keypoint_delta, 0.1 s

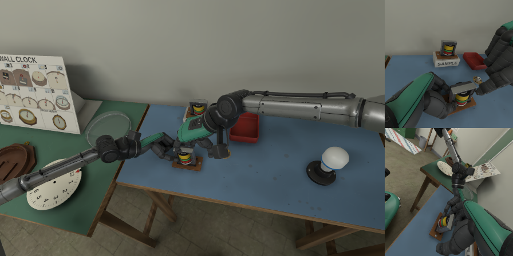R -46 496 291, 1 100 0, -98 1 21, 53, tips 15 0 124, 15 93 125, 6 44 74, -10 40 66, -21 39 59. L -115 581 335, 67 70 -26, -25 -12 -96, 8, tips 18 -30 124, 18 -61 126, 6 -45 63, -10 -43 56, -22 -42 50. Base. Camera 617, -8 79 61, 99 10 0

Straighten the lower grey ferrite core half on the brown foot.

R500500500495500500504500498t500501500i500500500m500500500r500500500l500500500 L498498494502505517498501502t499481494i501521492m500500500r500500500l500500500 B500500500
